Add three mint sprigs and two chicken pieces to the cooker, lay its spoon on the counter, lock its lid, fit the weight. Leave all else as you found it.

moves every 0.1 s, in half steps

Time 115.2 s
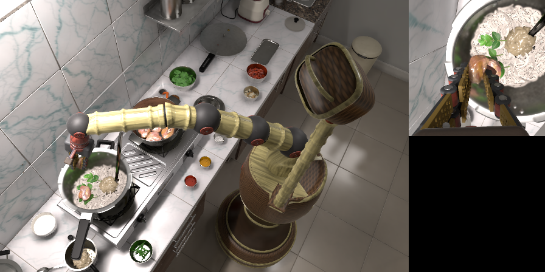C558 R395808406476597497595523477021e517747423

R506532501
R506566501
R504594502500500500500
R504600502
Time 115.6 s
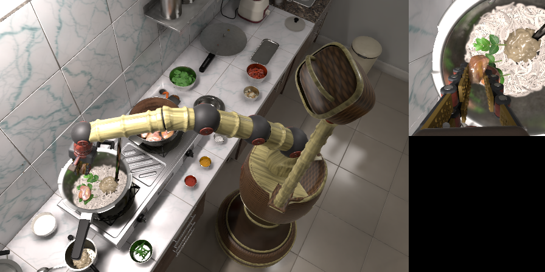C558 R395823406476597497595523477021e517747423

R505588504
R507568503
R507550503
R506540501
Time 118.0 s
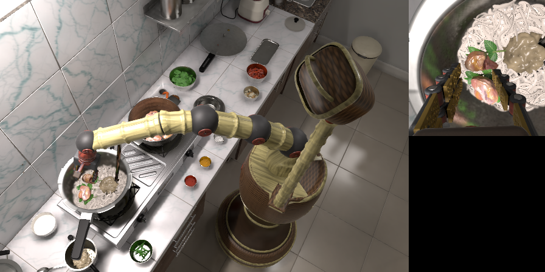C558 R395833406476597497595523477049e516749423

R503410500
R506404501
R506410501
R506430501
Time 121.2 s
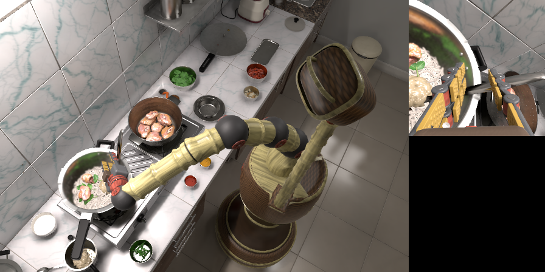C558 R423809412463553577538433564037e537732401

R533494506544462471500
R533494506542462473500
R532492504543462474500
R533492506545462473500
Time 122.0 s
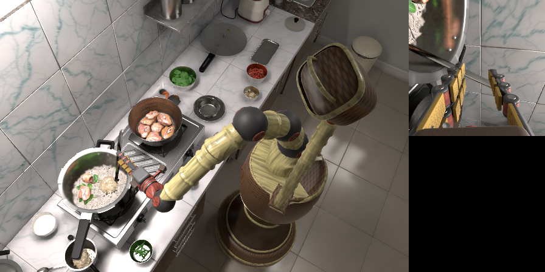C558 R437808414434523571474404507037e551722403

R531492520545464473500
R525492521546464475500
R520494518547466476500
R517494517545466478500
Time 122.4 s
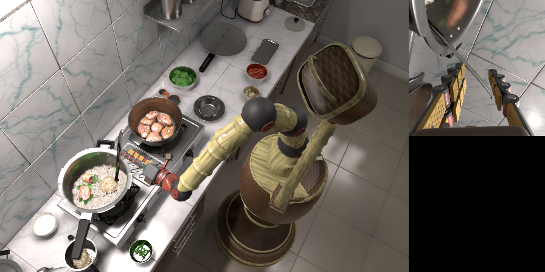C558 R441807418420515558460415467037e557717408

R516494518547464479500
R517494520548464478500
R518494522547464476500
R518494522545464478500
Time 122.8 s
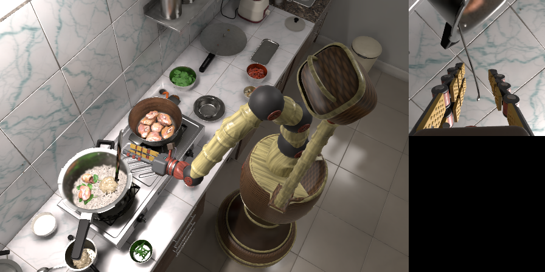C558 R444807422409513540461440431037e563712416

R517494520540468481500
R513494515531476485500
R509494509517486490500
Re488492501
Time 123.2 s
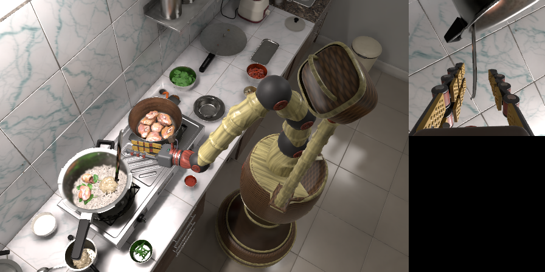C558 R446806425405516528467458415037e568709423

R503496500500500500500
hold
hold
hold
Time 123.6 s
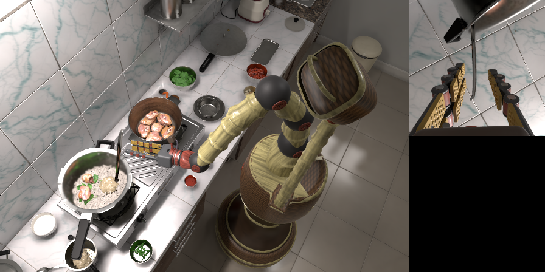C558 R446806424406516529467458415037e567708422

hold
hold
hold
hold
R503496500
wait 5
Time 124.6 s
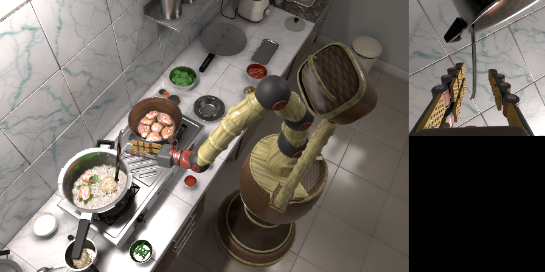C558 R446806424406516529467458415037e567708422

hold
hold
hold
hold
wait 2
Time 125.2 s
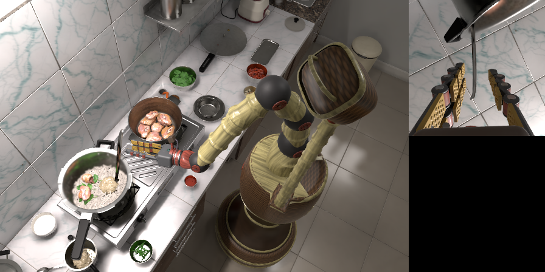C558 R446806424406516529467458416037e567708422

hold
hold
R479500512498502501500
R455506522497502502500
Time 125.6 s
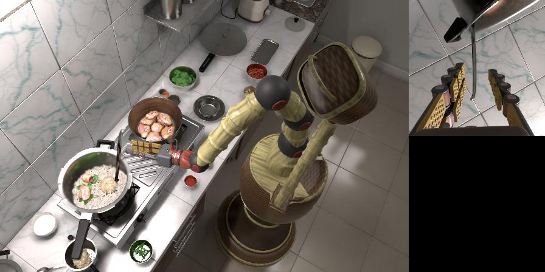C558 R445806425406516529467457416037e566709422

R447508523497502502500
R458506517
R466502514
R471500511
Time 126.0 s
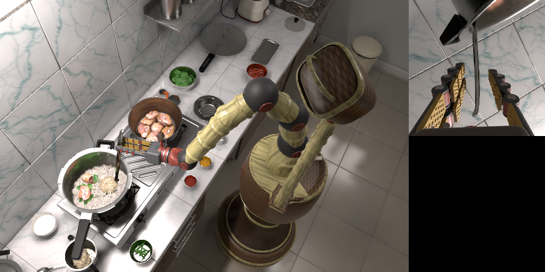C558 R434809429406515530466456417037e559712423

R483498507
R495498503
hold
R504496499500500500462
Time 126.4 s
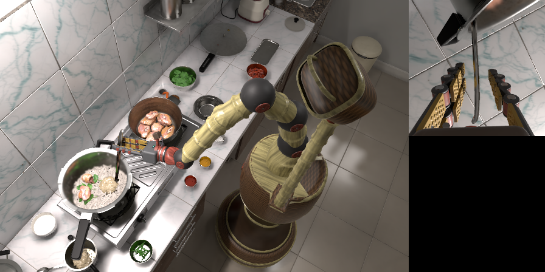C558 R431809430406515530467456417037e557713424

hold
hold
R502496503
hold
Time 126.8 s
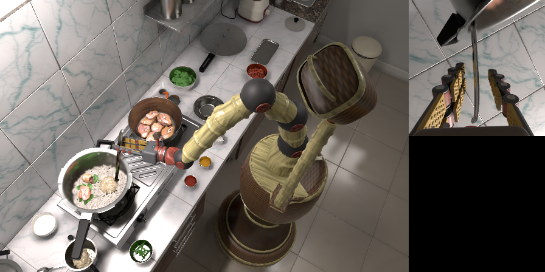C558 R431809430406516530466456417034e557713424

hold
hold
hold
hold
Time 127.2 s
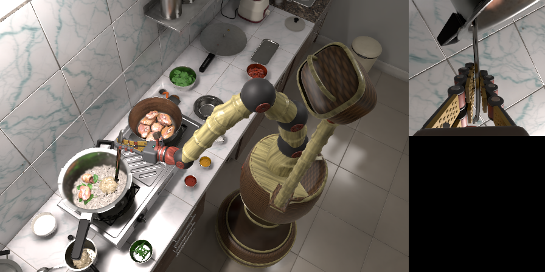C558 R431809430406516530466456417007e557713424

hold
hold
hold
R506494501
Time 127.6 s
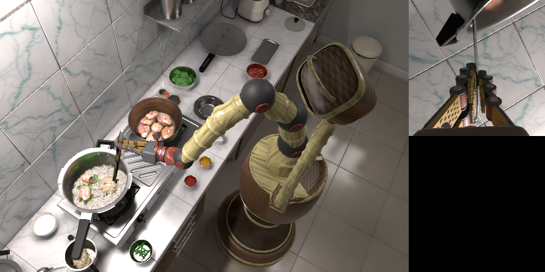C558 R431809430406515530467456417004e557713424

R502484489506500498500
R500472476514498495500
R498464467517498493500
R497464465517500493500
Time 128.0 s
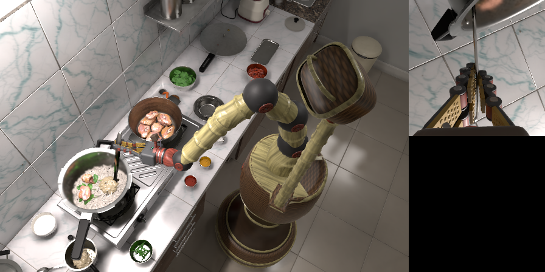C558 R431806427406516530466463414004e559712422

R493466459520500493500
R490468451524498493500
R488466445529498492500
R489468439532500490500
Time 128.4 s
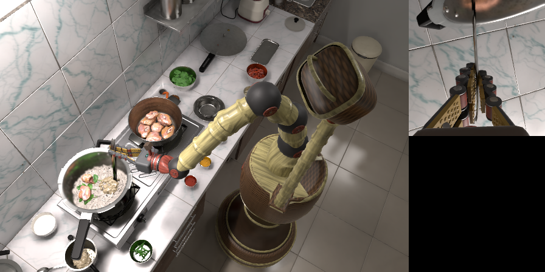C558 R428799416407517534464484408004e560711418

R486466436533500488500
R486470436533498488500
R484478440533498488500
R484488443533498488500
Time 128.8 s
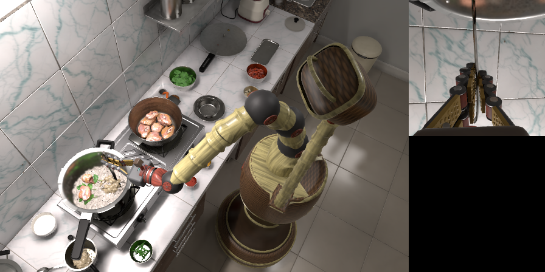C558 R424794402409518538463511408004e558713411

R484494443533498488500
R484500443533498488500
R484502443535498490500
R484504443535498490500
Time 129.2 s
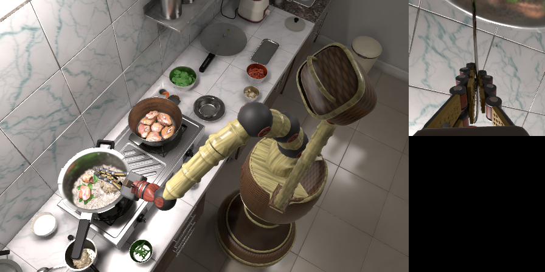C558 R419795390411516542466537414004e553718403

R485512447535500487500
R486520449535500487500
R486528453533498488500
R488532455533498488500
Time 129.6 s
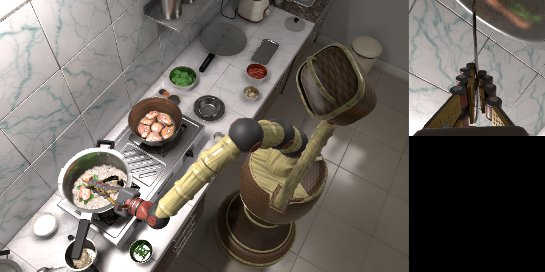C558 R415799379412514546471561426004e547727394

R487534458535500487500
R488528459533500488500
R492492471524498493500
R496448488512498496500
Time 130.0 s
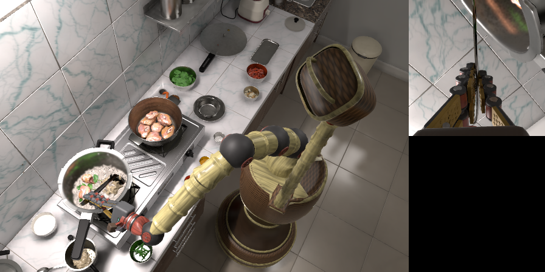C558 R412805370414510549477578443004e542735386

R502414503500498500500
R505402511492500503500
R504396519485500506500
R503394525479500508500
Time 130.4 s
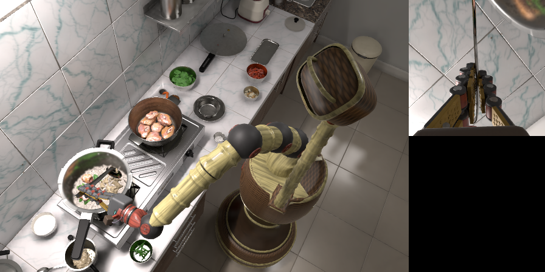C558 R412786372413511548476575439004e548727392

R506392530474500509500
R509392530475500510500
R510404527479500508500
R506424523483502507500
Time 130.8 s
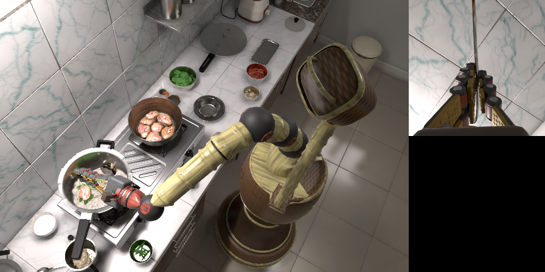C558 R412767377412513546472563427004e556717400

R504456512491502504500
hold
hold
hold
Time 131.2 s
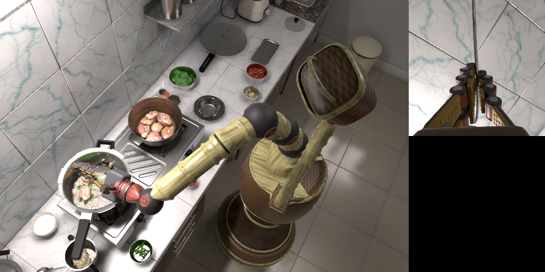C558 R412760379412514546470557424004e557715402

hold
hold
hold
hold
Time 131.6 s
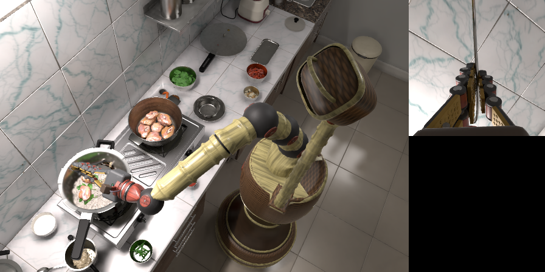C558 R413760379412514546470557424004e557715402

hold
hold
R504494502
hold
